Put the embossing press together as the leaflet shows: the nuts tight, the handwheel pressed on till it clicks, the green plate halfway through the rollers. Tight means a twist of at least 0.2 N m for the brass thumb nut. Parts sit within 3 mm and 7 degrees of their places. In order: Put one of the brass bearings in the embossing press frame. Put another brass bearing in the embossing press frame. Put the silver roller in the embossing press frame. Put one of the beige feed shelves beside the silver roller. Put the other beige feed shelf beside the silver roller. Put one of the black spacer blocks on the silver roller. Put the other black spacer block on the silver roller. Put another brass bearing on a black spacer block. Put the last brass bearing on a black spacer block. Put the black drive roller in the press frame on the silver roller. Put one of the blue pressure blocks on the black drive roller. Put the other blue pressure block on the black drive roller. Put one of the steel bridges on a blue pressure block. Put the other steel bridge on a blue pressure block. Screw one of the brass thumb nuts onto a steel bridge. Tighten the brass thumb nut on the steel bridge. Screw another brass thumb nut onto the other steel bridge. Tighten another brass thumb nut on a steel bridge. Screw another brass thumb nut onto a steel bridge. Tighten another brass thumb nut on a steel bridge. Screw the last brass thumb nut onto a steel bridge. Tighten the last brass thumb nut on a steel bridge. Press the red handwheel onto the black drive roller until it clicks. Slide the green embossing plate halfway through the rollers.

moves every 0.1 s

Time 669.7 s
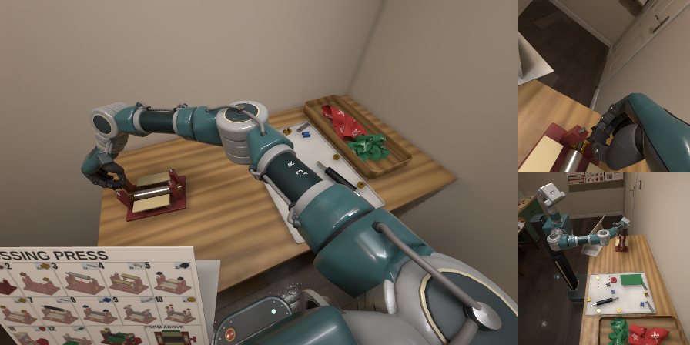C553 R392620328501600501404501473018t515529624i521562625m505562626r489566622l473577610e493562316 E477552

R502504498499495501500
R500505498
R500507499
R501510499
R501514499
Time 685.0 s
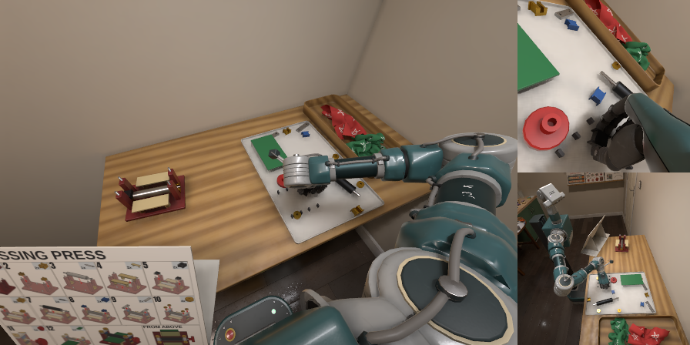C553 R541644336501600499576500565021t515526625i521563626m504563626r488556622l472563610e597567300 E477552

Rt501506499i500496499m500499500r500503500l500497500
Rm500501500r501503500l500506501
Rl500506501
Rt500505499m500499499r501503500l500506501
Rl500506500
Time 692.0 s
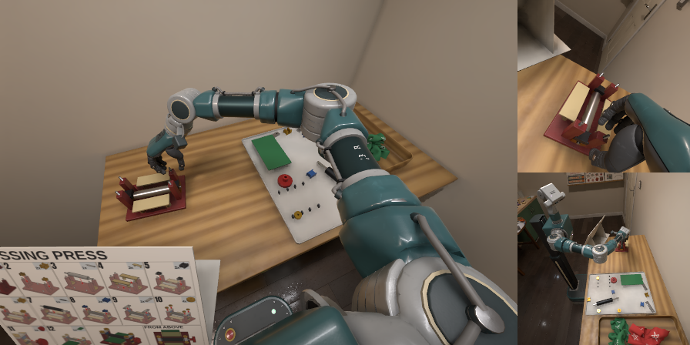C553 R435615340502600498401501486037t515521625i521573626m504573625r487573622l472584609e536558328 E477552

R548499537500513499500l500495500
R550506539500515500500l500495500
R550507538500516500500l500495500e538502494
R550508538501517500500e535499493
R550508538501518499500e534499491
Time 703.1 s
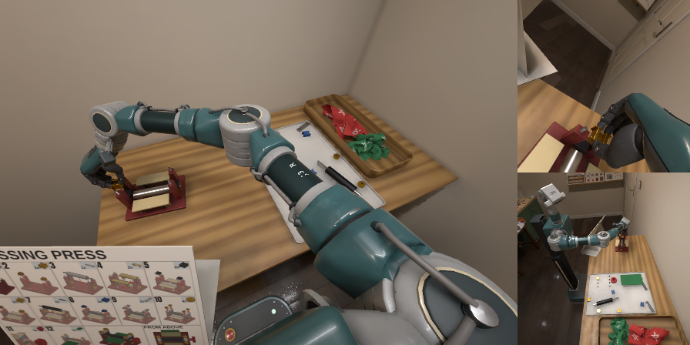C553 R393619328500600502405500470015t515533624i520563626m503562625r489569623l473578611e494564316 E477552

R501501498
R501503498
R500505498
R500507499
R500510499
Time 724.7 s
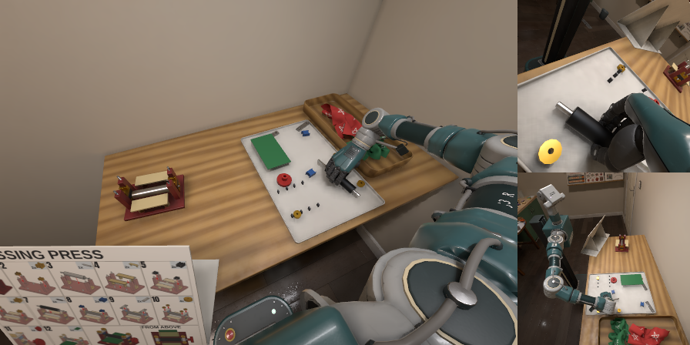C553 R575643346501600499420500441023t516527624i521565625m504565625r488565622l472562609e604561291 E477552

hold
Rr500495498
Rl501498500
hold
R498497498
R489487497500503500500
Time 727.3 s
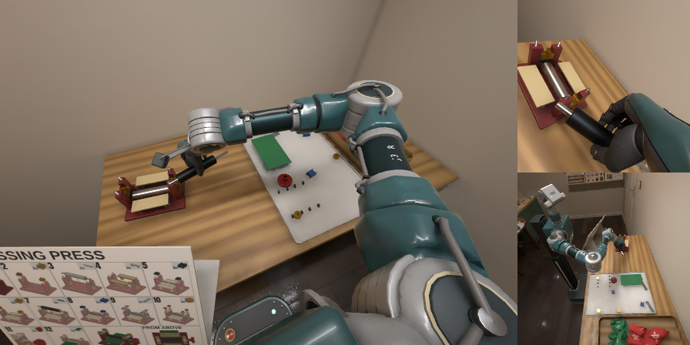C553 R450612335500600499434501575023t516527624i521565626m504564625r487564621l473561609e553556326 E477552

R435486492500522500500
R434484492500520501500
R436488492500518500500e422494491
R440500493501517500500
R447514493501515500500
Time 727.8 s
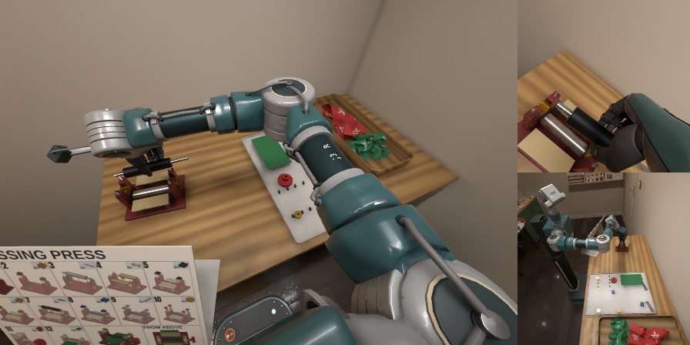C553 R418609333500600499463501593023t516527624i521565626m504564625r487564621l473561609e513555325 E477552

R465528495501510500500
R483530498501505500500
R496521500t498527491
R501508500500501501500
hold
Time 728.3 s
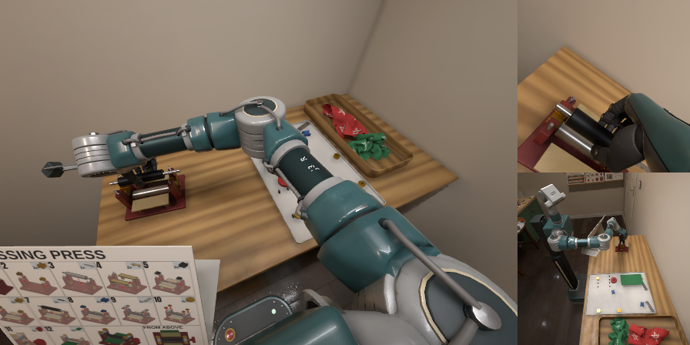C553 R411619332499600500470500596023t515526624i521564626m504564625r487565621l472561609e501562320 E477552

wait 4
R501499499
hold
hold
R500499499
hold
R499499499
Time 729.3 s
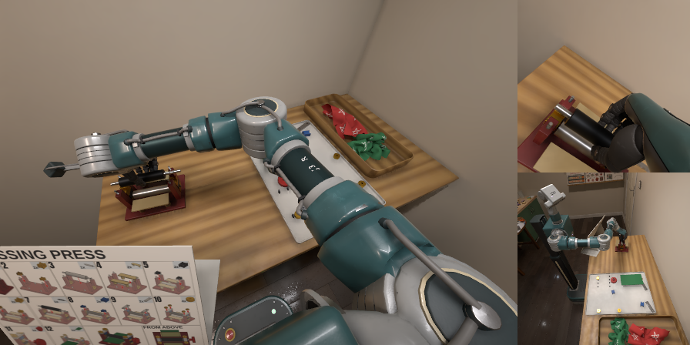C553 R411619332499600500470500595023t514526624i521564625m504564625r487565621l472561609e502562320 E477552

R498500500501501500500
R498502500501502500500t500528490m501492496r501497499e495498498
R499504499
R500504499
R501506499
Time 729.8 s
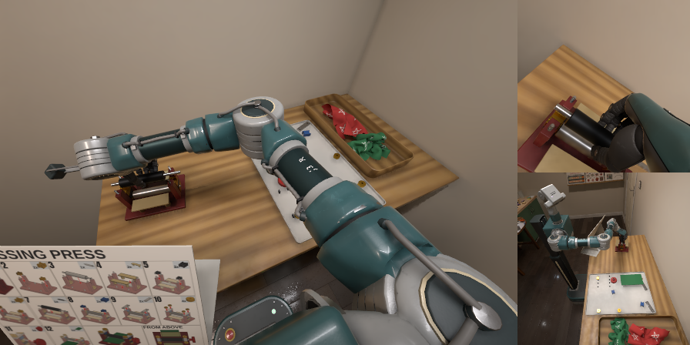C553 R410621332499600500472499596023t514526624i521564625m504564625r488565621l473561609e501562320 E477552

R500512499
R500520499
R500521499
R500514499
R500505499
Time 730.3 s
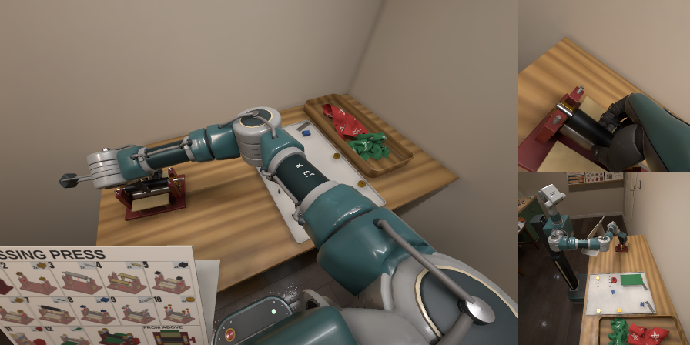C553 R410629332499600500472499596023t515526624i521564626m504564625r488565621l473561609e500567319 E477552

hold
hold
R500500499t500521494i499489497m500494498r500498500
Rt500507498i500496499m500498499r500499500
Rt500499500i500501500m500501500r500501500l500501500
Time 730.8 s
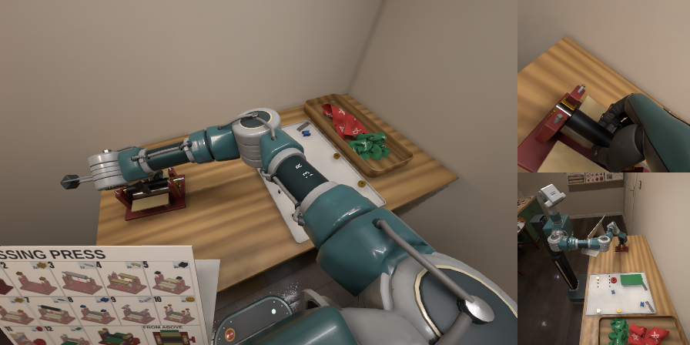C553 R410630333499600501472499596025t515525624i521565626m504565625r488565622l473561609e500568319 E477552

Rt500499500i500501500m500501500r500501500l500502500
Rt500499500i500502500m500502500r500502500l500503500
Rt500498500i500502500m500502500r500503500l500503500
Rt500495500i500506500m500505500r500506500l500507500
Rt500492499i500509499m500509500r500509500l500513501
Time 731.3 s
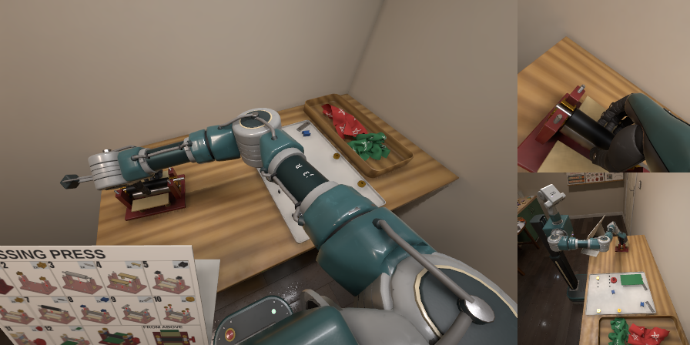C553 R410630333499600500472499596034t515521625i521570626m504570625r487571622l473568609e500568319 E477552

Rt500494499r500508500l500512500
Rt500497500l500508500
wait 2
Rt500501500l500501500
hold
R500499498
hold
R500496499
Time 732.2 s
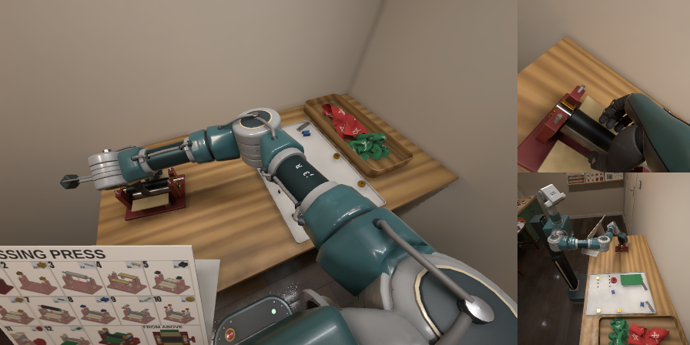C553 R410630332499600500472499596044t515517624i521576625m504576625r487577622l473579609e500568319 E477552

R501482499
R504467501e505480505
R520463510
R537471520
R551485528499501500500
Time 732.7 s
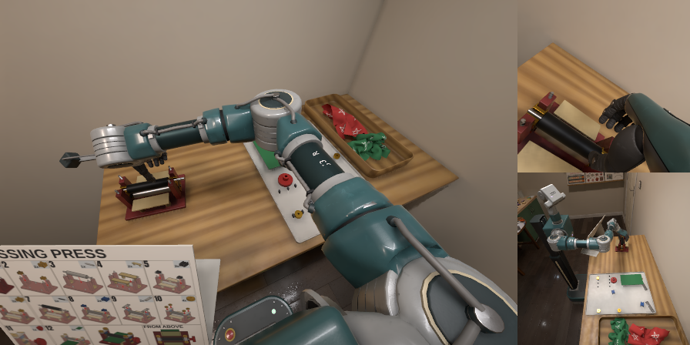C553 R421616338499600501472499596044t515517624i521576625m504576625r487577622l473579609e509560323 E477552

R556496531e556494515
R558503531500502499500
R557503531
R557503531500502499500
R557502532e554497499
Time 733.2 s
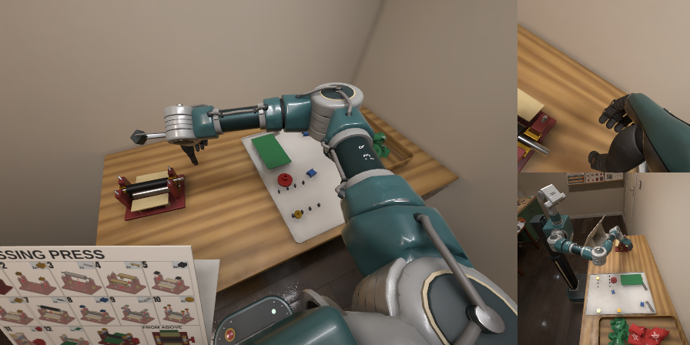C553 R451617354500600500475500597044t515517624i521576625m504576625r487577622l473579609e538559328 E477552

R557503531500502500500e554497495
R556502531e551498492
R557502531500502499500e549499489
R557503531500502499500e543500488
R557502531e541499486
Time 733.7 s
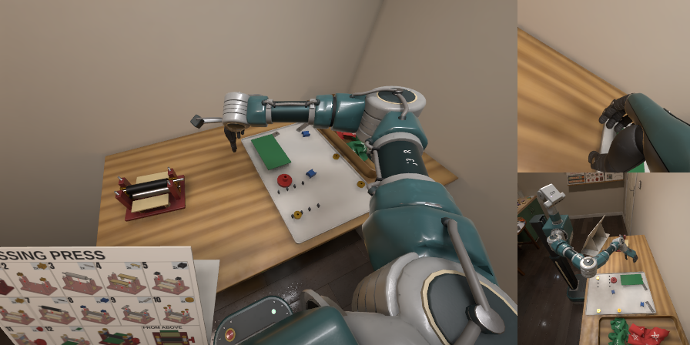C553 R480619371500600500478500598044t515517624i521576625m504576625r487577622l473579609e563558323 E477552

R557503531500502500500e538499485
R557501532501502499500
R557502531501502499500
R556501532
R557502532500502500500e521499487
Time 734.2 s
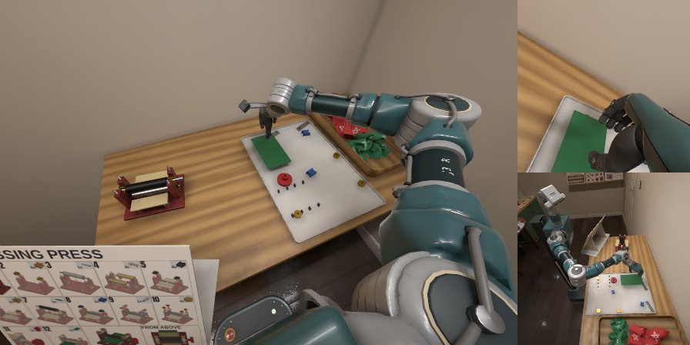C553 R510620388501600500480500598044t515517624i521576625m504576625r487577622l473579609e580558315 E477552

R557503531500502500500
R557503531
R557503531501502500500
R557502531
R555506530
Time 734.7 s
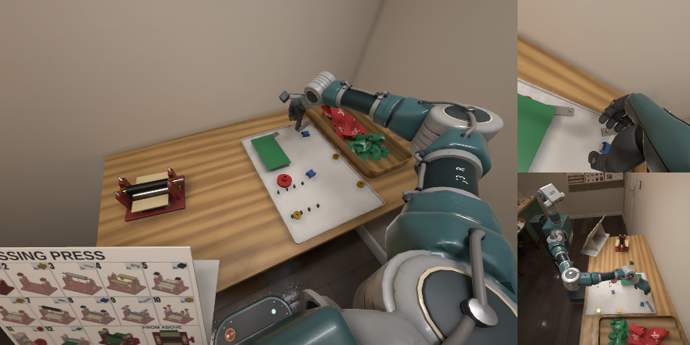C553 R540623404500600500483500599044t515517624i521576625m504576625r487577622l473579609e587560310 E477552

R551511528500501499500
R537520520e491508506
R521525511e491510506
R509517504e494506503
Re497504501
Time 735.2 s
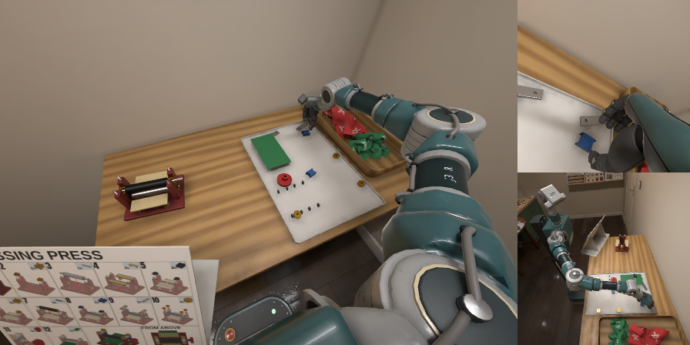C553 R555631412501600499484501599044t515517624i521576625m504576625r487577622l473579609e584563311 E477552

R499499498
hold
Rt500503500i500498500m500498500r500497500l500497500
R498503498t500505500i500496500m500495500r500495500l500495500
R498508497r500495500l500495500
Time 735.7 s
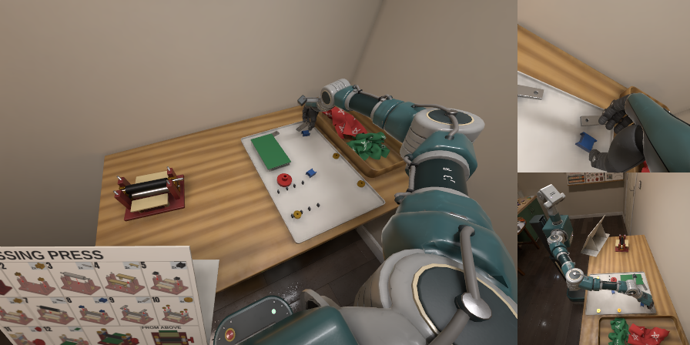C553 R554632412501600499484501599038t515520624i521574625m504573625r487573622l473575609e584563312 E477552

R499511496t500504500i500496500m500495500r500495500l500495500
R499513497t500504500i500496500
R499515498501501500500t500499500i500501500m500501500
R499517499t501504499i499499500m500499500
R500515499t500501500i500499500
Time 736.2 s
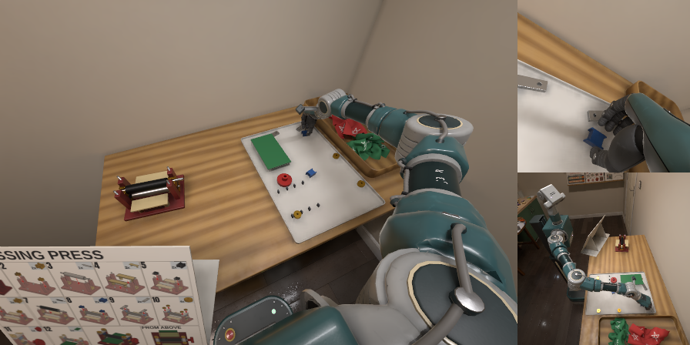C553 R555641411502600500485500599031t515524624i521571625m504570625r487570622l473571609e583566312 E477552

R499511498500500500500t500504500m500499500
R499505498t501509498i500496499m500498499
Rt500500501i500499500m500500501
Rt500497501m500500501
Ri500501501
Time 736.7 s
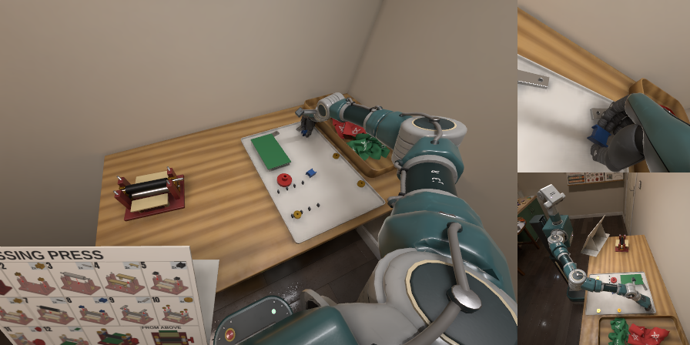C553 R554643411501600500485501599028t515526625i521569625m504569626r487570622l473571609e582568312 E477552

hold
hold
hold
hold
R499497497
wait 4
Rt500506500i500495500m500494500r500495500l499496500
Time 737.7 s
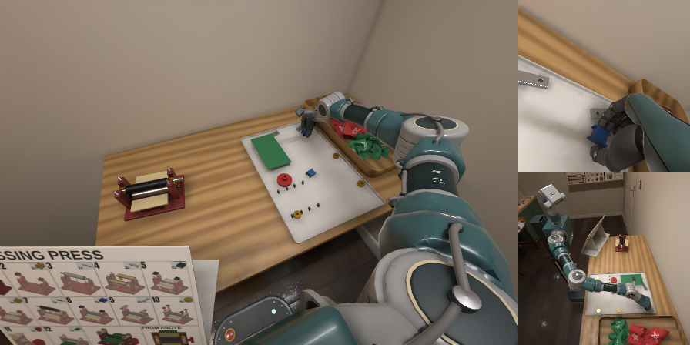C553 R554642411501600500485500599029t515525625i521569625m504569626r487570622l473571609e582567312 E477552

Rl499495500
Rt500506500i500495500m500494500r500494500l500495500
Rt500501500i500494500m500494500r500494500l500495500
Rt500506498i500497499m500498499r500494500l500493500
Rt501512496i500495498m500497498l500495500
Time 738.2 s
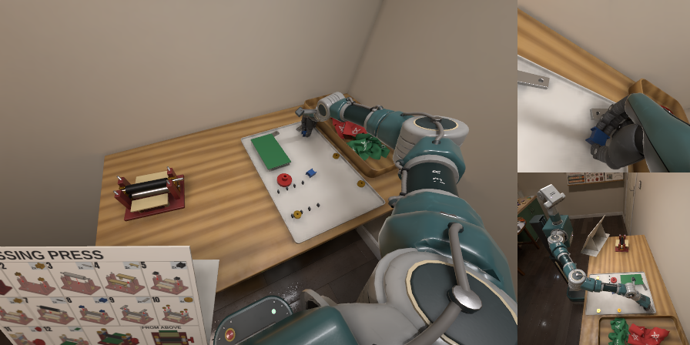C553 R554642411501600500485500599020t515528625i521563626m504562626r487560622l472563609e582567312 E477552

Rt502519494i499494497m500497497
Rt501516495i499492498m500495498
Rm500494498r500499500l500499500
Ri500490497
hold
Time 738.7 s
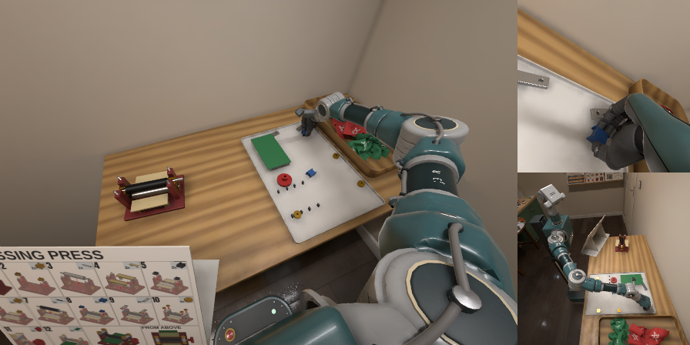C553 R554642411501600500485500599018t515531624i521564626m504564626r488558622l473560609e582567312 E477552

hold
Ri500493498r501503500l500505500
Rl499506501
Rr501503500l500506501
Ri499492498r501504500l500506501
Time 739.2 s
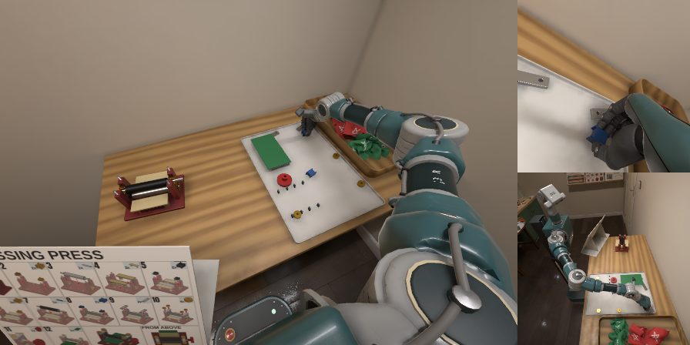C553 R554642411501600500485501599018t515531624i521564625m504564626r489561622l472565610e582567312 E477552

Rr500504500l500506500
Rr500504500l500506500
Rr500505500l500507500
Rr500505501l501505500
hold
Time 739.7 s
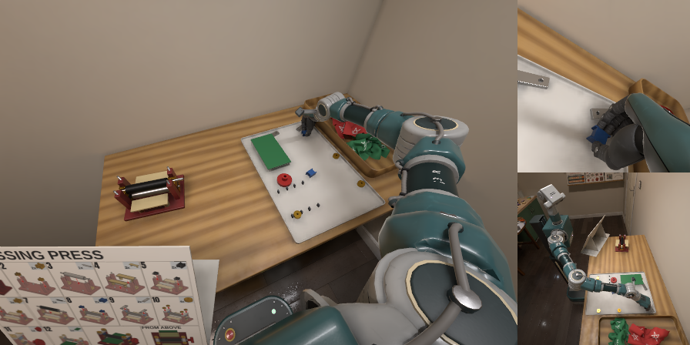C553 R554642411501600500485500599018t515531624i521565626m504564626r489568622l473575610e582567312 E477552

hold
R489487493500498500500
R478476487500495500500
R461475478500491500500e507487497
R449482472500488500500e504490498
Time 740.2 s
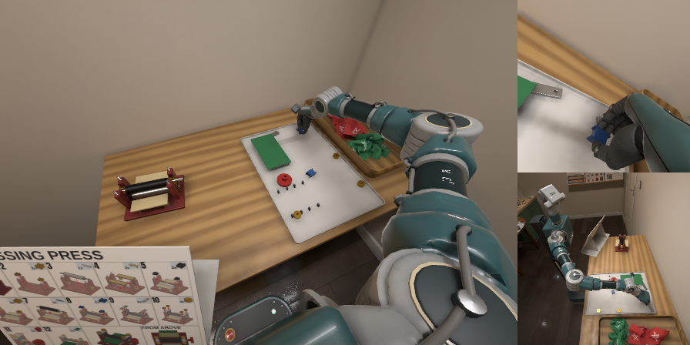C553 R546636407501600500478500598018t516531624i521565626m504564626r489569623l473576610e585564311 E477552

R442487468500486500500e500492501
R441487468500485500500
R441487467500484500500
R441486467500483500500
R441486468500481501500
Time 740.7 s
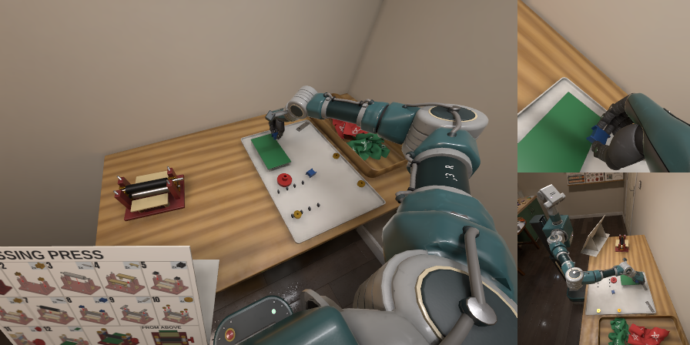C553 R516629391501600501453500588018t516531624i521565626m504564626r489569623l473576610e584561312 E477552

R442487468499481501500e485496510
R442487467499480500500
R441487467500480500500
R441487468500479500500
R442487468500479500500
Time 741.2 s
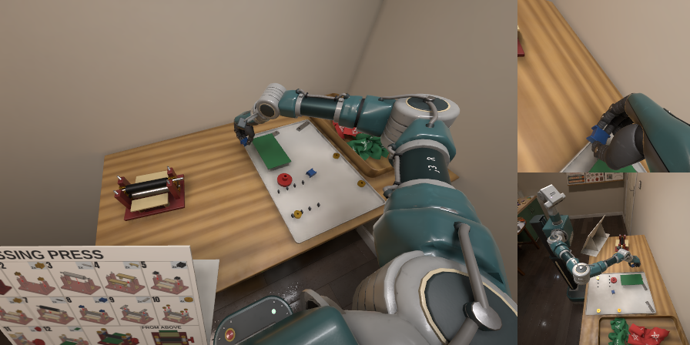C553 R485623376501600500425501566018t516531624i521565626m504564626r489569623l473576610e574560318 E477552

R442486468500479501500e468498514
R442487467500479501500e464497514
R442487468500479500500e461497513
R442487468500480500500e457498512
R441487468500480501500
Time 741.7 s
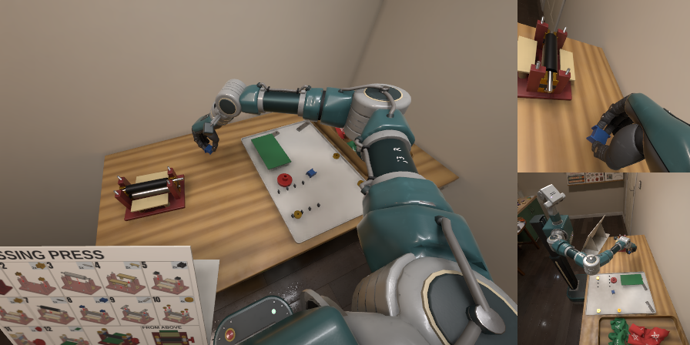C553 R455616360501600500406501533018t516531624i521565626m504564626r489569623l473576610e555558325 E477552

R442487468500480501500
R442487468500481500500
R442487467500481500500e447501501
R441487467500482501500e443498498
R442487468500483501500
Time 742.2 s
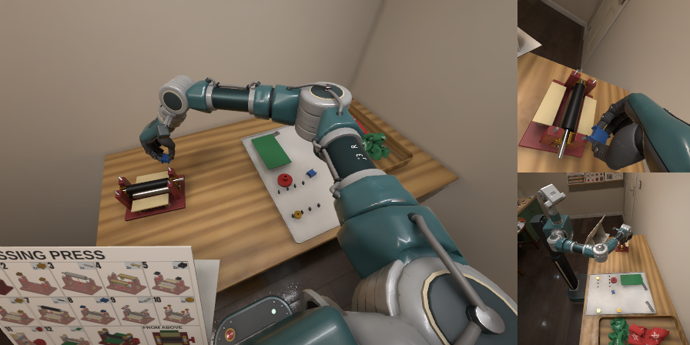C553 R425610344500600500400500499018t516531624i521565626m504564626r489569623l473576610e528559327 E477552

R442488468500484500500
R443490468500485500500
R445502469500486500500
R451516473500488501500e444511475
R468528482500492501500
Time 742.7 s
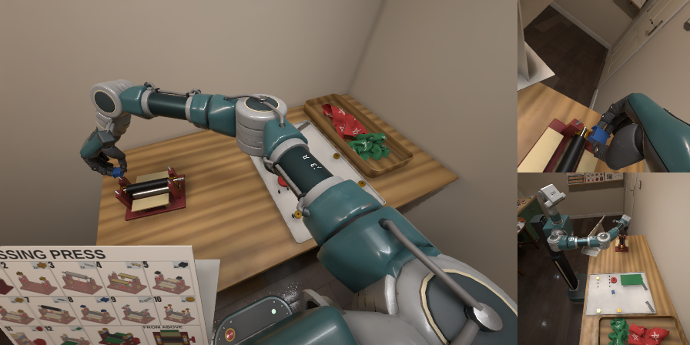C553 R396609330500600499404500473018t516531624i521565626m504564626r489569623l473576610e498561319 E477552

R485531492500496501500
R497522498500498500500
hold
hold
R501499498
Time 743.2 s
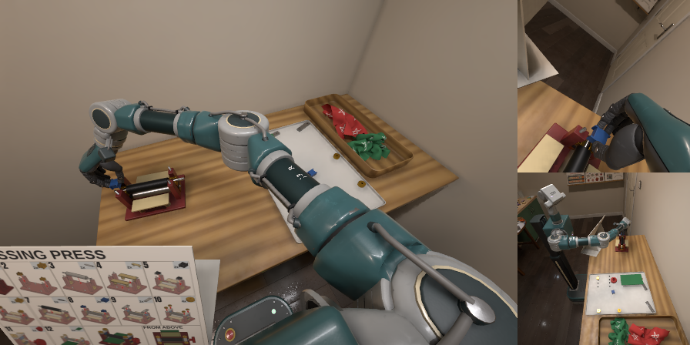C553 R392618328500600499405500468018t516531624i521565626m504564626r489569623l473576610e493566315 E477552

hold
R501500499
R502502499500500501500
R503504500499500502500
R503505500
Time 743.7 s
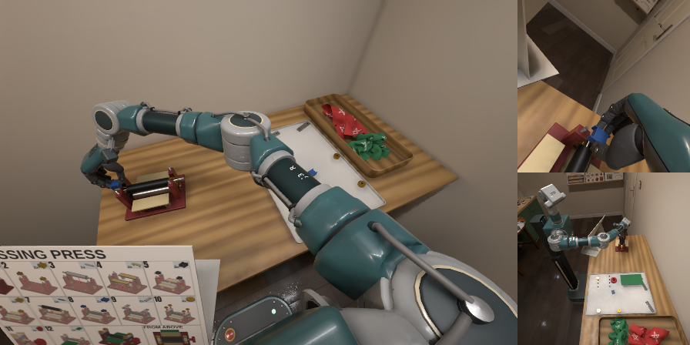C553 R393619328499600499405498468018t516531624i521565626m504564626r489569623l473576610e494567316 E477552

R501505499
R500507498
R500508499
R501508499
R500506499
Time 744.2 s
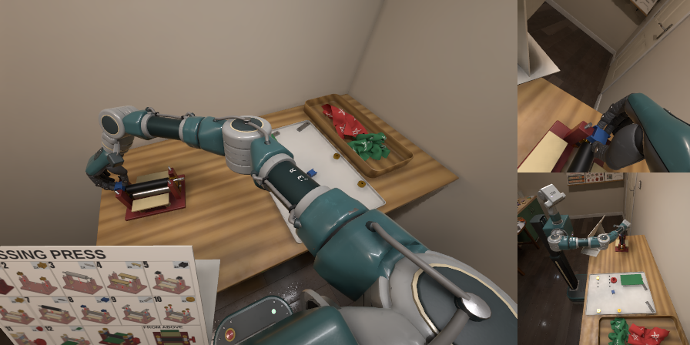C553 R393623328498600498405498468018t515531624i521565626m504564626r489569623l473576610e494569315 E477552

hold
R500501499
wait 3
R501500499
R502501499
hold
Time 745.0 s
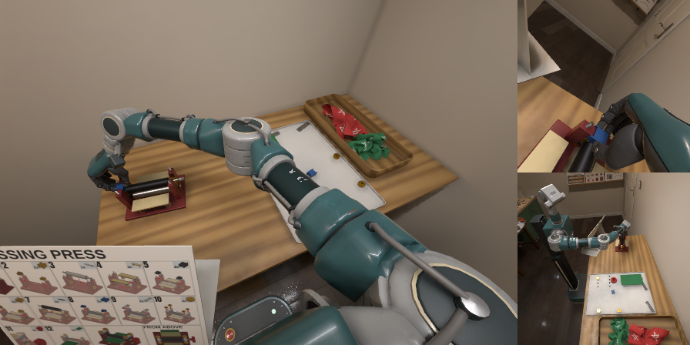C553 R393624328498600498405498468018t515532624i521565626m504564626r489569623l473576610e494570315 E477552

hold
Rt501510497i500494498m500495498r500503500l501502500
Rt500504499i500498499m500498499r500501500l500501500
Rt500499500i500501500m500501500
Rt500498500i500501500m500501500l499500500
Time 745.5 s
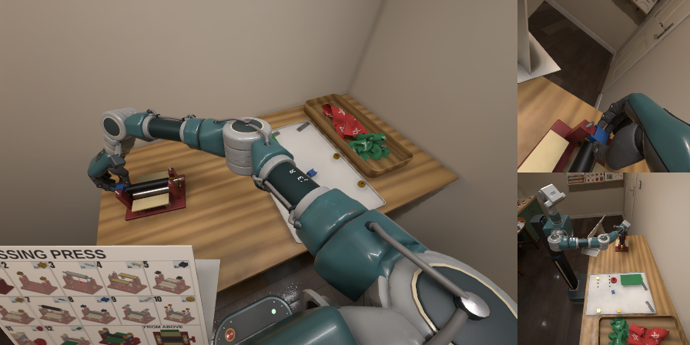C553 R393624328498600498405498468020t515531624i521567626m503566626r489571623l473577610e494570315 E477552

Rt500497500i500501500m500501500r500501500l500502500
Rt500497500i500502500m500502500r500503500l500503500
Rt500493501i500505500m500507500r500505500l500507500
Rt500489501i500506500m500507499r500504499
Rt500487501i500504500r499501499l499505499
Rt499487501r499499499l499501499
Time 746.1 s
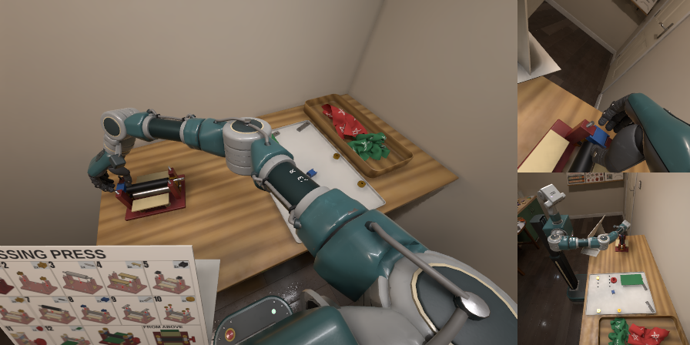C553 R393624328498600498405498468034t516524624i521573626m503573625r488575622l473584610e494570315 E477552

Rt499489501m501500500
Rl500498500
R501498499500499500500r500499500l500497500
R504484499l500496500
R510470499500497500500t500499500l500496500e510485508
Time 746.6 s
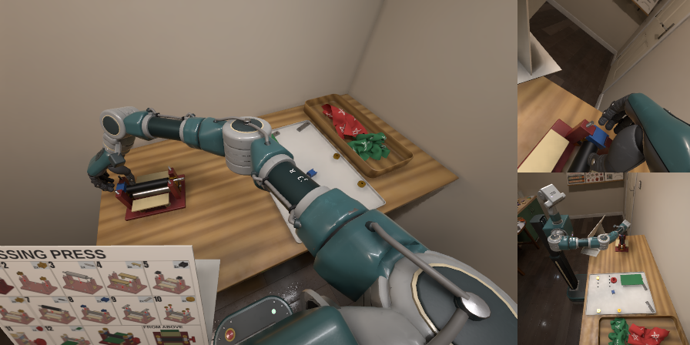C553 R394622328499600498405498468044t515514625i521573626m504573625r488573622l473582609e495569316 E477552

R530472499500493500500t500505500l500496500e528485517
R551485498500488500500t500507500l500496500
R564495500500485500500i500499500l500496500
R566499500499483500500
R565500499499481500500e549506511
